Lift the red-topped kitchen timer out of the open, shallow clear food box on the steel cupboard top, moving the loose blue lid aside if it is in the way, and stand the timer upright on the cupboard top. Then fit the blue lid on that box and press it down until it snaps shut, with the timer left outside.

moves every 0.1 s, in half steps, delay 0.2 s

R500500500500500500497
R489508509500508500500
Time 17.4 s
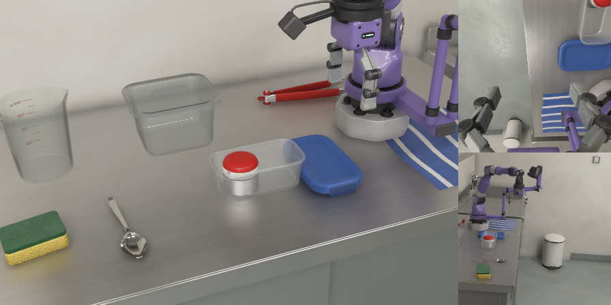C532 R543594435500600500467500594082

R470520521500518500492
R452532534500532500500
R438542546500550500495
R431548550501562501500
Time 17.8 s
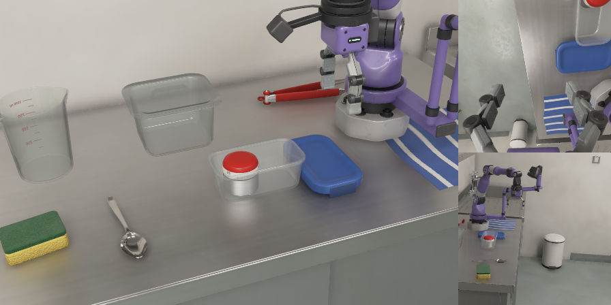C532 R537598439500600500480500598074

R430548552501566501500
R430548552501568501500
R430548552501570501500
R430550552501566501500
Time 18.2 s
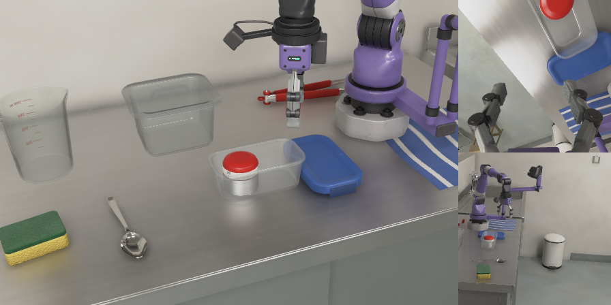C532 R523607449501600500523500597070

R431552550500558503500
R442558542500546503500
R460566528501528501500
R479564516500514500500
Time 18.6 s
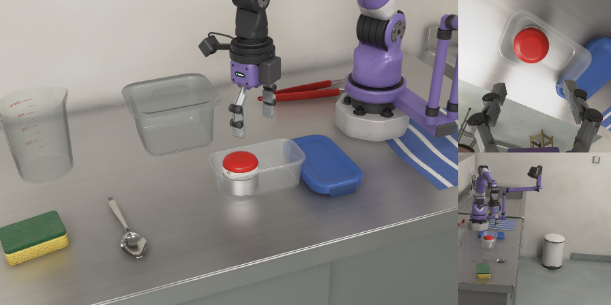C532 R507621461500600500567500574070

R492552506
R497532500
hold
hold
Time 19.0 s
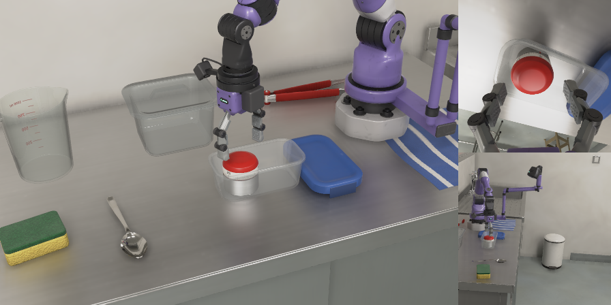C532 R504632464501600500572500570070

hold
R500502500501500501500
R501508501
R503510500
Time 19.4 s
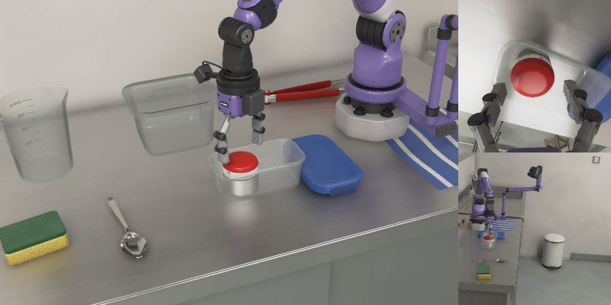C532 R504632464500600500571500570070

R501510499
R500510500
R500510500
R500510500
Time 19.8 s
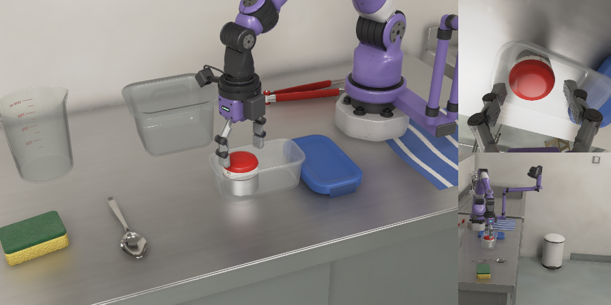C532 R504635464500600500571500570070

R500512500
R500512500
R500510500
R500510500
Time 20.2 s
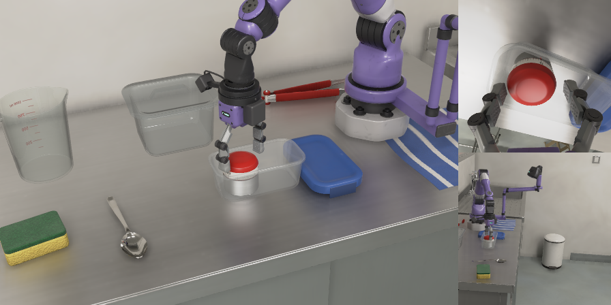C532 R504637464500600500571500570070

R500510500
R500510500
R500508500
hold
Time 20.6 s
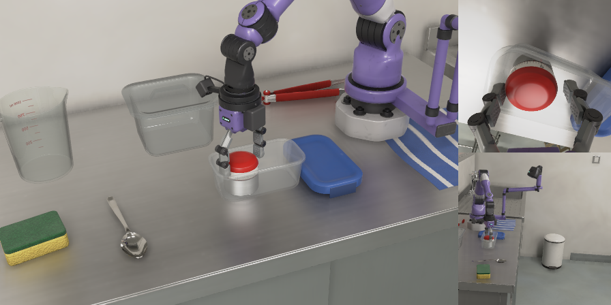C532 R504639464500600500571500570070

R500500500
R500500500500500500483
hold
hold
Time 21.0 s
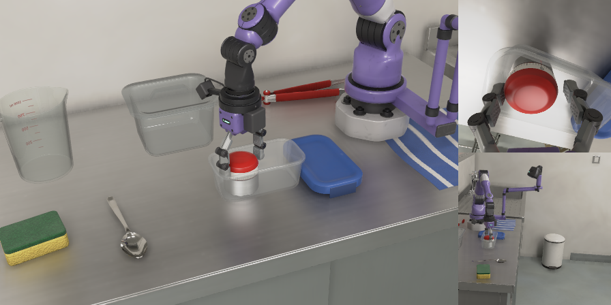C532 R504640464500600500571500570070

hold
hold
hold
R500500500
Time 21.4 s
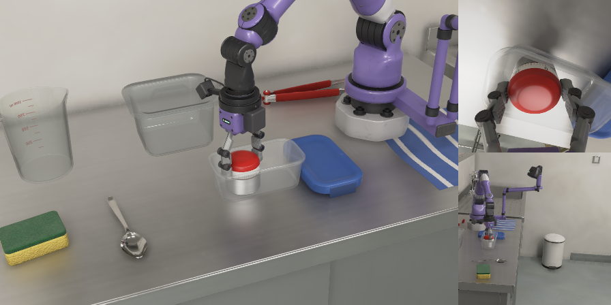C532 R504640464500600500571500570061

hold
R500500500500500500490
hold
hold
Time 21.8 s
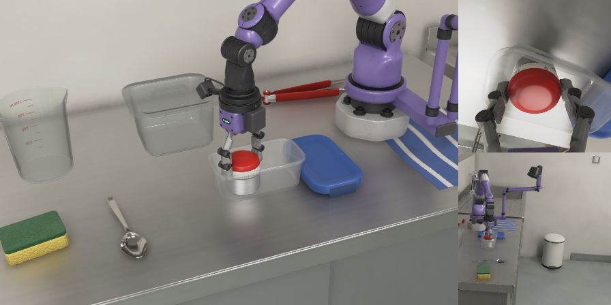C532 R504640464500600500571500570061

hold
hold
hold
R500474500
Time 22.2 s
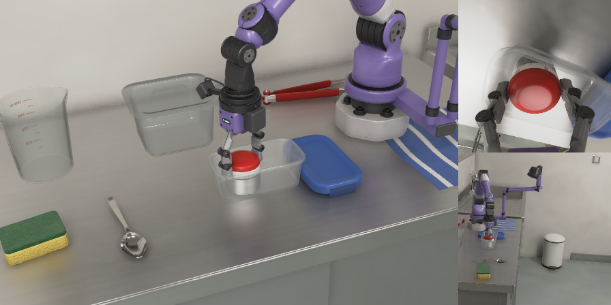C532 R504640464500600500571500570061

R500444500500498500500
R501418499500494500500
R507406490500488500500
R524424465500480500500
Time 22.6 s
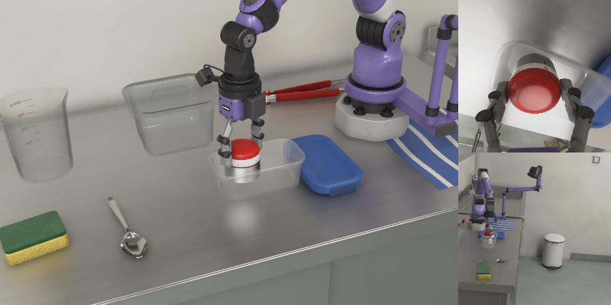C532 R505631464500600500571500571061

R543454439500474500500
R555482423500470500500
R560506419500468497500
R547540435500472497500
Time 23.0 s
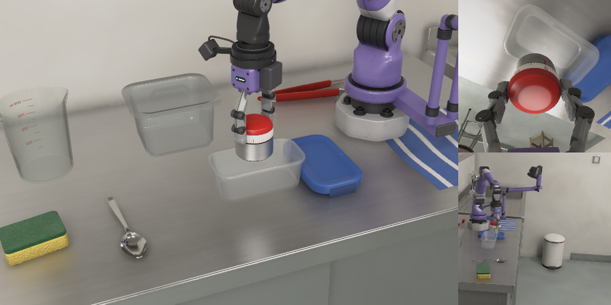C532 R511617454499600500558500581061

R533572456499476499500
R518590478497482500500
R507588493
R501566499500496500500
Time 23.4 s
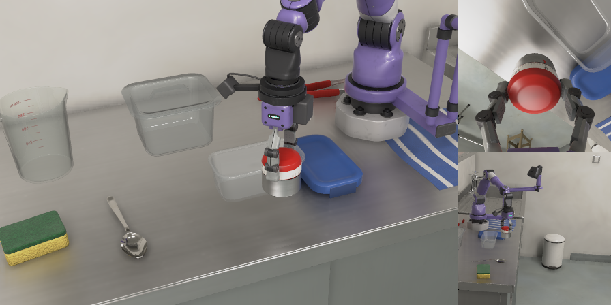C532 R521631441500600500540500592061

R500538500
hold
R500502500
hold
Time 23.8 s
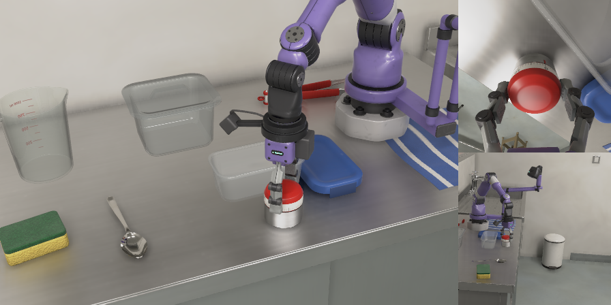C532 R521641441500600500538500592061

hold
R500502500500500500515
hold
hold
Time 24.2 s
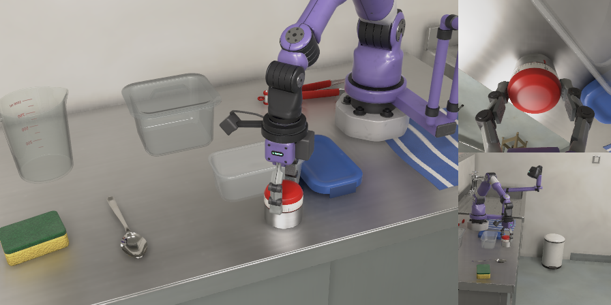C532 R521641441500600500538500592061

hold
hold
hold
hold
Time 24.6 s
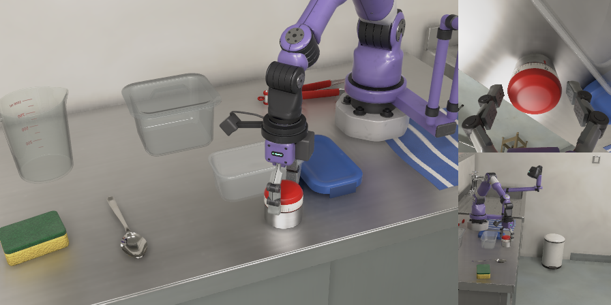C532 R521641441500600500538500592076

hold
R500476500
R503452503500498500478
R522446515500484500500
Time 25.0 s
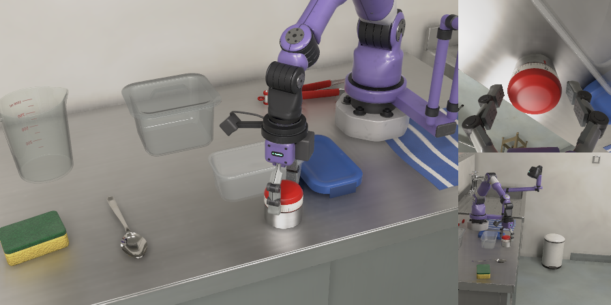C532 R521639441500600500538500592076

R545450528500468500460
R559470536500450500460
R566492540501436499460
R572500543501432499466
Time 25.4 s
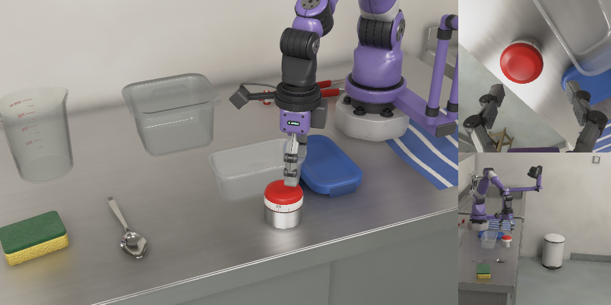C532 R529629447499600499516501599060

R572504543501436499500
R561526538501454499500
R543546527501474499500
R523548513501488499500
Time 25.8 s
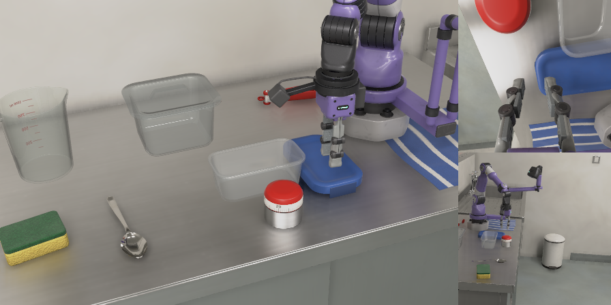C532 R544631455499600499472500596027

R509540505
R501522501
hold
hold
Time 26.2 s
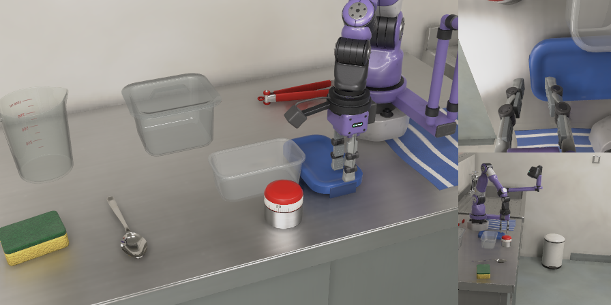C532 R547639457500600500467500594027

R499508499
R499514499499500499500
R500514500
R500512500
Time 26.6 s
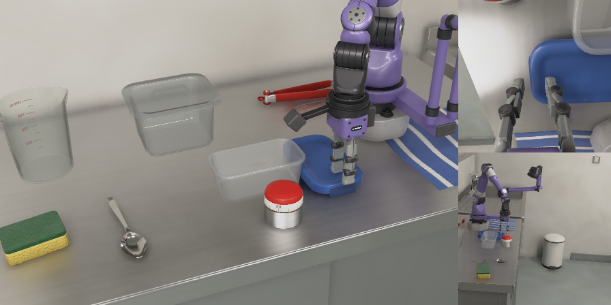C532 R547641457500600500467500594027

R500510500
R500506500
hold
R500502500500500500480
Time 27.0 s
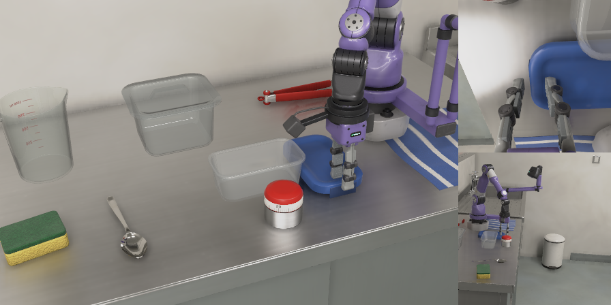C532 R547643457500600499467501594027

hold
hold
hold
R500504500
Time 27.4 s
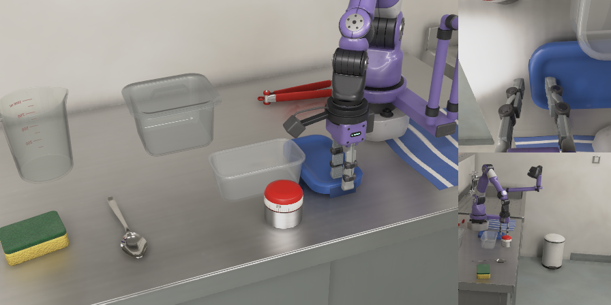C532 R547643457500600500467500594015

hold
hold
hold
R507486501
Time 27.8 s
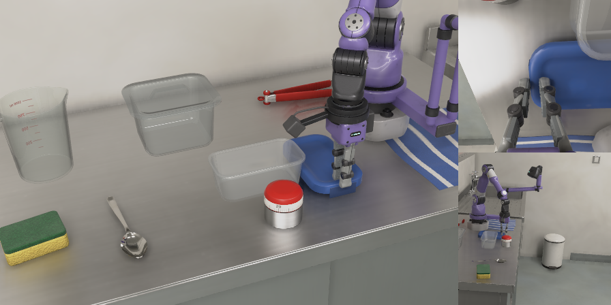C532 R547643457500600499467501594011

R513464504
R514438505
R510420504501498499500
R499420504503482497500
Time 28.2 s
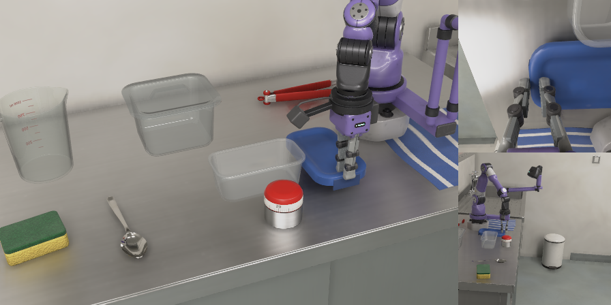C532 R549637458500600499467501594011

R488432507503464497500
R478456512503448494500
R471480514503438494500
R468494514504434496500
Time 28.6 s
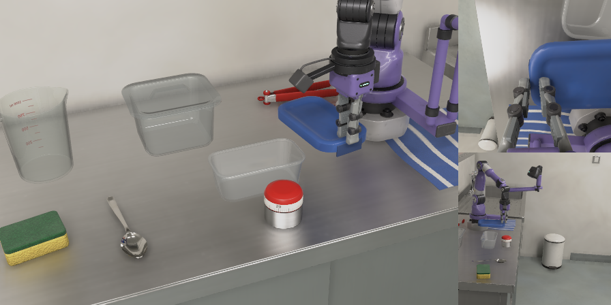C532 R547621460503600501445501583011

R468498514504434496500
R469498515504436496500
R469500515503434494500
R471502514501434496500
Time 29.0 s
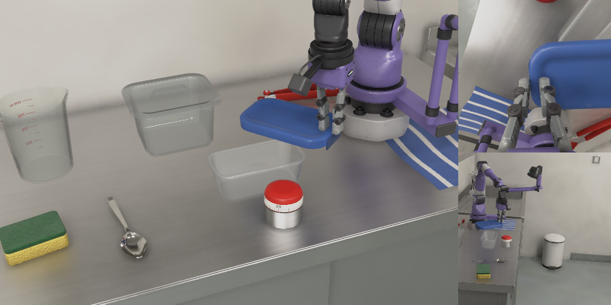C532 R540620463506600505411503546011

R471502514503434497500
R468504517504434496500
R465506517503436494500
R469508515501446496500
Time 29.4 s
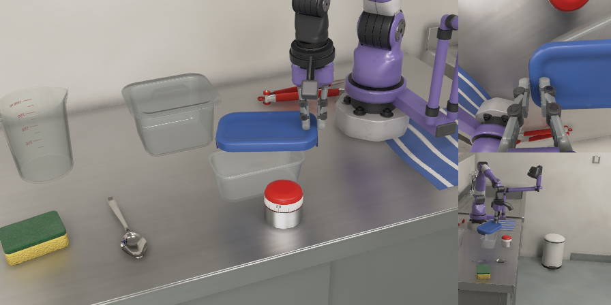C532 R533620466506599510400507497011

R475508512501460499500
R485504508501478501500
hold
hold
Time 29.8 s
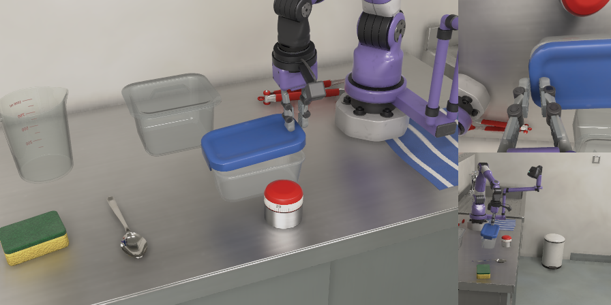C532 R528622469505599513406509468011

R501502499500500500500
R500506500
R501508501499500499500
R503510503
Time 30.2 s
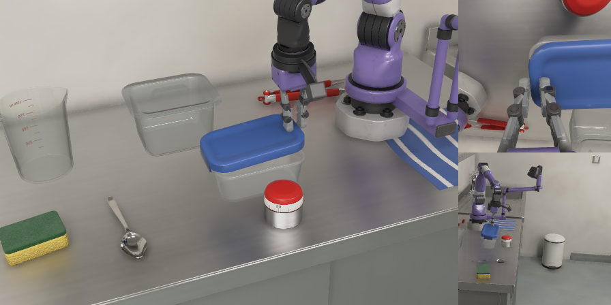C532 R527622469505599513406509467011

R503510503499500499500
R503510503
R504510501
R504510501
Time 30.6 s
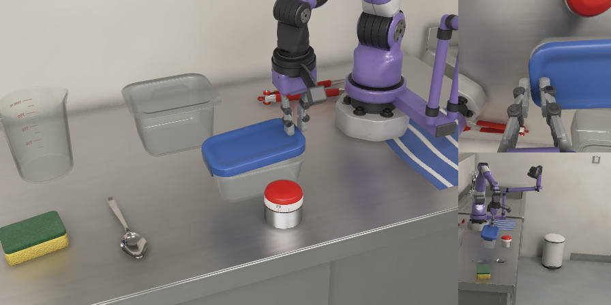C532 R528625469506599512406509467011

R506506503
R509502503
R509504503
R506508503499500504500
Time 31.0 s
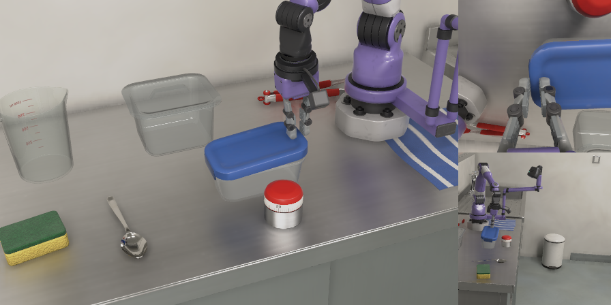C532 R529626470506599512406509467011

R504510501499500507500
R503508500497500506500
R501510501497500506500
R501510501499500507500
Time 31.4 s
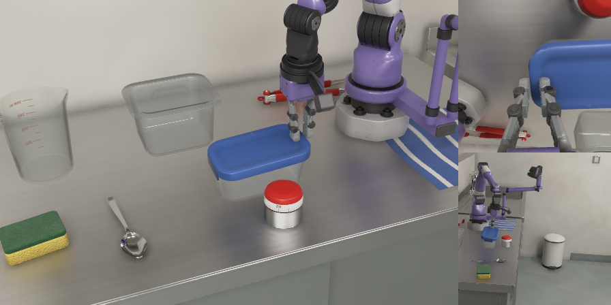C532 R530628470502599511406505467011

R502508504497500506500
R499504507
R497502509497500500500
R497502506493500499500
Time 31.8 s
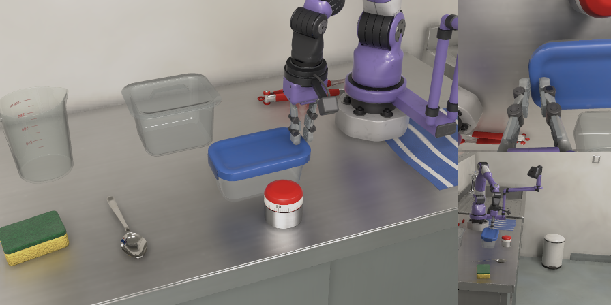C532 R531630471498600509406501467011

R499504504490500496500
R499504504490500496500
R500506503491500497500
R500510503494500497500
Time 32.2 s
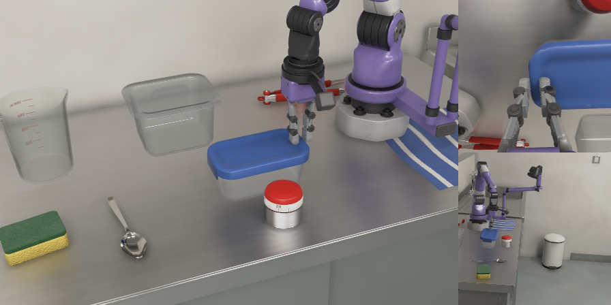C532 R530631472500600502406501466011

R499510501
hold
hold
R500500500
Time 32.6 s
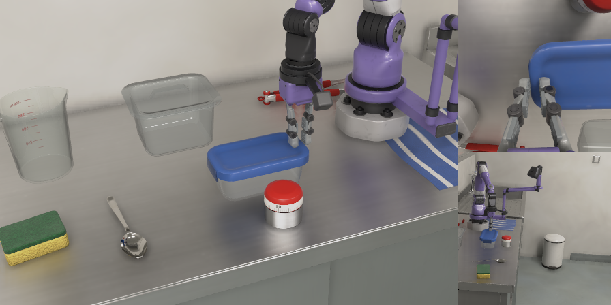C532 R530632473501600500406501466011

hold
hold
hold
R500500500500500503510
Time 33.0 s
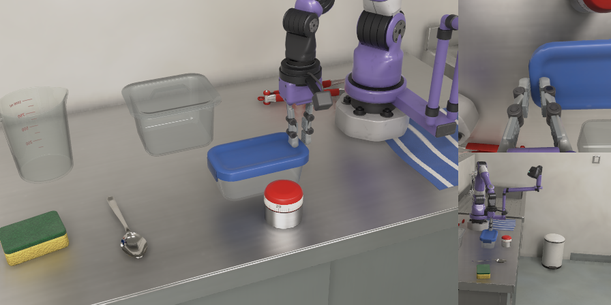C532 R530632473502600500406502466011

R500500500499500504509
hold
hold
hold
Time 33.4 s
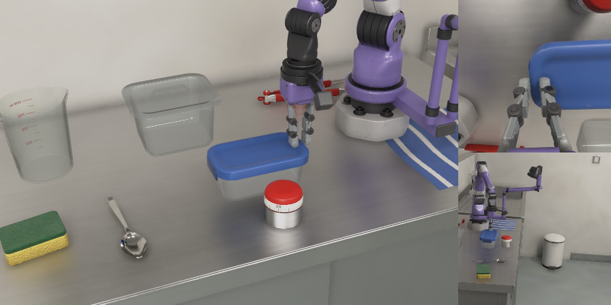C532 R530632473500600499406500466016

hold
hold
hold
R491484497
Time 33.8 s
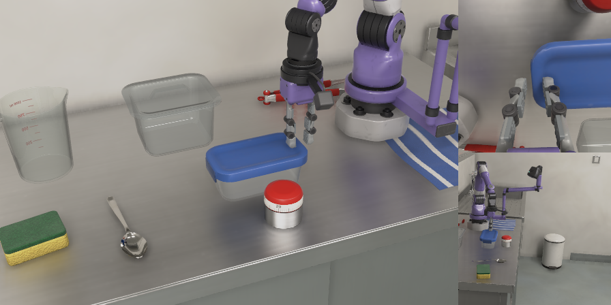C532 R530632473500600499406500466020

R481470494501500499500
R456478483
R431494474
R427506476
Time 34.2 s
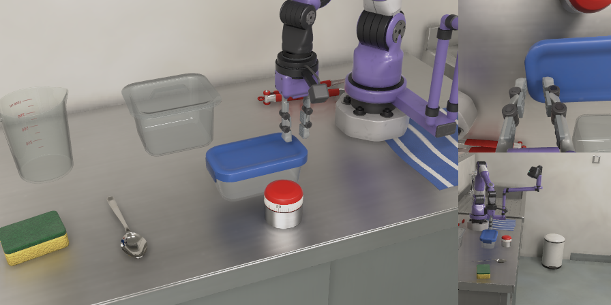C532 R525628471500600500406500466020

R436514478
R461518486
R486520495500500503500
R497518497
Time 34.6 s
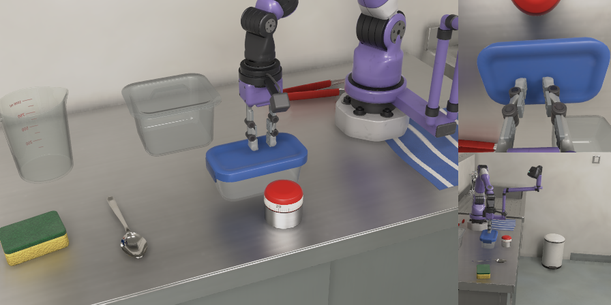C532 R512630466501600500406501466020

R500516500
R500516500
R500520500
hold
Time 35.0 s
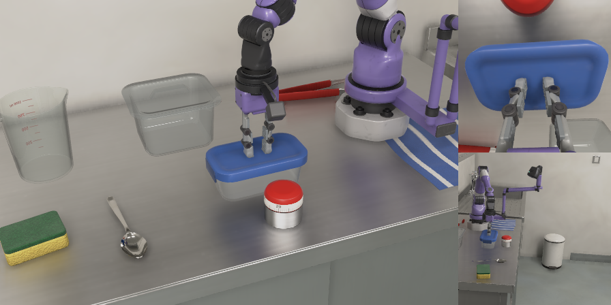C532 R511633466500600500406500466021

R500518500500500500497
hold
hold
hold
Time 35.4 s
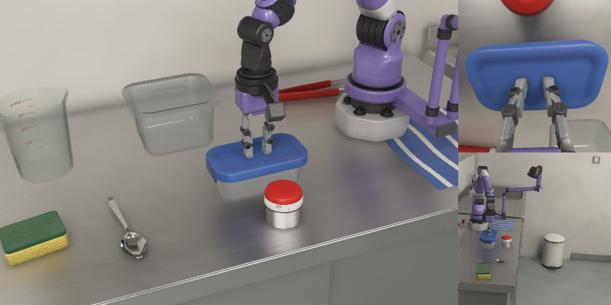C532 R511633466500600500406500466021

hold
R500518500500500500496
R500518500500500500490
hold
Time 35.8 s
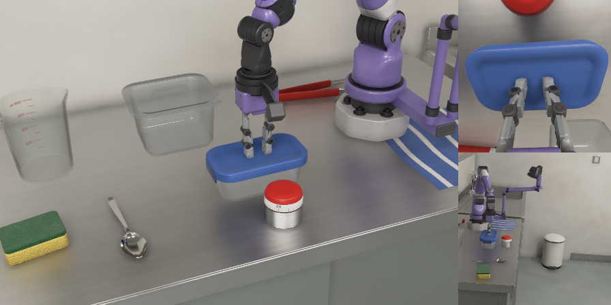C532 R511633466500600500406501466019

R501518501500500500507
hold
R503510503
R503486503
